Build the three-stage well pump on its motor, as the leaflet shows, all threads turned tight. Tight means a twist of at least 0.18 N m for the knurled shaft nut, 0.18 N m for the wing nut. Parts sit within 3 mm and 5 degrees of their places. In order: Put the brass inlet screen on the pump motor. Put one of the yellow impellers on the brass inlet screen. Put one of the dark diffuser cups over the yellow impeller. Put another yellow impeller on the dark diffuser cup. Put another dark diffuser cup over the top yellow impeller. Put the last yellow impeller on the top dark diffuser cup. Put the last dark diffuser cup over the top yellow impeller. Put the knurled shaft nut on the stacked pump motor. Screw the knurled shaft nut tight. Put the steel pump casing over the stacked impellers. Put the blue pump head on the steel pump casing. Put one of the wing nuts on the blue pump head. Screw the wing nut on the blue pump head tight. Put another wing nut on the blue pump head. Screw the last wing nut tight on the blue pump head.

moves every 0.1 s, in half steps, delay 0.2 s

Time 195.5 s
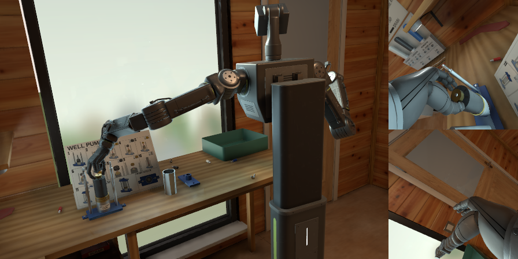C515 R653543683413488549547516587081t513490603i518589604m503590605r489590602l476588586e668600590 L389617546500600500566500575034t513484605i519437605m505438605r492467555l482467550e463552519

Lt500495500i500505500m500506500
Lt499500500i500506500m500506500
Li500506500m500506500
Li500501500m500506500
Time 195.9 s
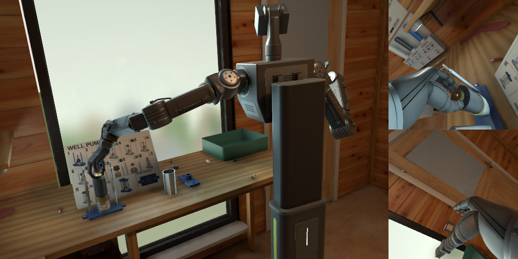C515 R653543683413488549547516587081t513490603i518589604m503590605r489590602l476588586e668600590 L389617546500600500566500575023t513480605i520444606m505445606r492467555l482467550e463552519

Lt502482495i499508497m500507496l500500499
Lt504466486i498515494m499513493r500500498l500500498
Lt505461481i498518492m499516490
L502498500500504500500i498518493r500500497l501500498
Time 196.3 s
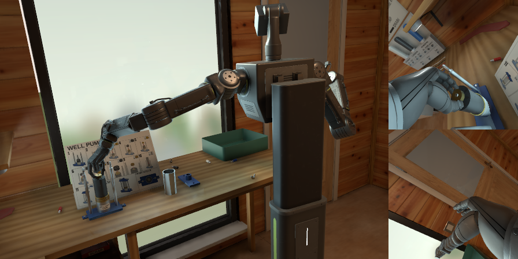C515 R653543683413488549547515587081t513490603i518589604m503590605r489590602l476588586e668600590 L389617546500600500566500575020t513479604i520446605m505448605r492467555l482467550e463552519

L502498500500522500500t505462481i497519492m500517491l501499498
L501498498500546500500i496519492m500518490r500500498
L501498498500562502500t506462480r500500498l500500498
L501496498502570501500t505460478i496521491m500519490r500500498l500500498
